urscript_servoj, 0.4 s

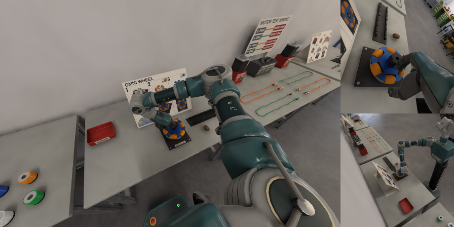R joints 89 32 -110 98 -94 107 1, 467 -162 106, 0 0 -100, -41 -91 0, 50, tips 15 13 124, 22 76 125, 7 80 125, -10 40 66, -21 39 60. Torso joints 726. Base. Head -26 49. Camera 123 -35 644, 59 -28 -76, -43 -90 0
servoj([1.5467, 0.5556, -1.9127, 1.7094, -1.6330, 1.8711, 0.0170])
rq_move(123)
set_thumb([0.015, 0.013, 0.124])
set_index([0.022, 0.076, 0.125])
set_middle([0.007, 0.080, 0.125])
set_ring([-0.010, 0.040, 0.066])
set_little([-0.021, 0.039, 0.060])
set_torso([0.726])
set_base([0.000, 0.000, 0.0000])
set_head([-0.4467, 0.8597])

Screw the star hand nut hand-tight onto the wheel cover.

servoj([1.5562, 0.5686, -1.9212, 1.5731, -1.6777, 1.8502, -0.1432])
rq_move(118)
set_index([0.024, 0.079, 0.125])
set_middle([0.006, 0.081, 0.125])
set_ring([-0.010, 0.040, 0.065])
set_base([0.000, 0.000, 0.0003])
